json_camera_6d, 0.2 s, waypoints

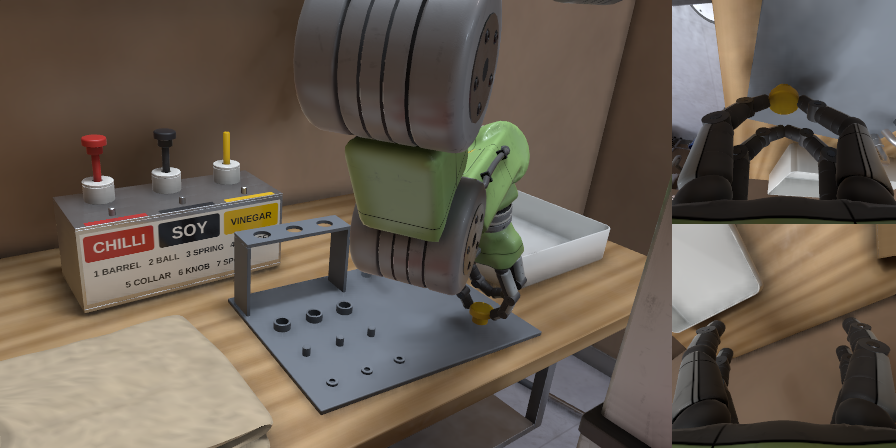R 58 -251 1231, -7 92 39, -97 2 -22, 126, tips 18 -74 147, 18 74 147, -18 74 147, -18 -74 147. L 230 115 904, 13 80 58, -76 -29 57, 27, tips 19 21 146, 18 -22 146, -18 -4 141, -18 6 141. Base. Camera 501, 6 -92 -39
{"right": {"position": [0.058, -0.251, 1.231], "rotation": [0.215, 0.391, -0.895, -0.974, 0.023, -0.224], "gripper": 0.126, "thumb": [0.018, -0.074, 0.147], "index": [0.018, 0.074, 0.147], "middle": [-0.018, 0.074, 0.147], "ring": [-0.018, -0.074, 0.147]}, "left": {"position": [0.230, 0.115, 0.904], "rotation": [-0.633, 0.520, -0.574, -0.764, -0.295, 0.575], "gripper": 0.027, "thumb": [0.019, 0.021, 0.146], "index": [0.018, -0.022, 0.146], "middle": [-0.018, -0.004, 0.141], "ring": [-0.018, 0.006, 0.141]}, "base": [0.000, 0.000, 0.000]}

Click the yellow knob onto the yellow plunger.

{"right": {"position": [0.058, -0.252, 1.231], "rotation": [0.215, 0.391, -0.895, -0.974, 0.023, -0.224], "gripper": 0.126, "thumb": [0.018, -0.074, 0.147], "index": [0.018, 0.074, 0.147], "middle": [-0.018, 0.074, 0.147], "ring": [-0.018, -0.074, 0.147]}, "left": {"position": [0.214, 0.083, 0.901], "rotation": [-0.587, 0.536, -0.607, -0.801, -0.278, 0.530], "gripper": 0.012, "thumb": [0.019, -0.011, 0.130], "index": [0.018, 0.023, 0.120], "middle": [-0.018, 0.022, 0.124], "ring": [-0.018, -0.020, 0.125]}, "base": [0.000, 0.000, 0.000]}
